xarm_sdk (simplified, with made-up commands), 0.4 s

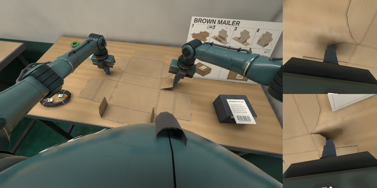R 577 -93 47, 10 9 -99, -9 -99 -10, 0. L 612 295 13, 7 -1 -100, -8 -100 0, 0. Base. Head 9 54. Camera 100 11 555, 58 10 -81, 16 -99 0
right.set_servo_cartesian([577.3, -92.9, 46.6, -174.3, -5.0, -5.7])
right.set_gripper_position(0)
left.set_servo_cartesian([611.8, 294.8, 12.7, 179.8, -4.1, -4.6])
left.set_gripper_position(0)
base.move(0.0, 0.0, 0.0)
head.move(9.3, 54.1)

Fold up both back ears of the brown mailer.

right.set_servo_cartesian([580.2, -48.3, 60.7, -165.0, -4.5, -6.1])
left.set_servo_cartesian([612.1, 291.5, 10.7, 179.3, -4.2, -4.8])
base.move(0.0, 0.1, 0.0)
